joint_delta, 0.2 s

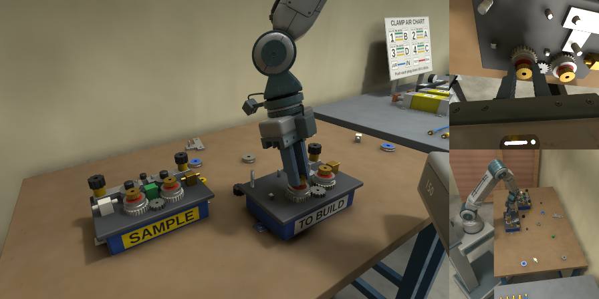R joints 40 34 37 128 -22 43 -144, 384 -34 105, -27 11 -96, -38 -92 0, 24. Torso joints 556. Base. Camera 345 397 359, 36 -83 -42, -92 -38 -5

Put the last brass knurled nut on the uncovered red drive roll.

R498503498500498498502476 B500500500
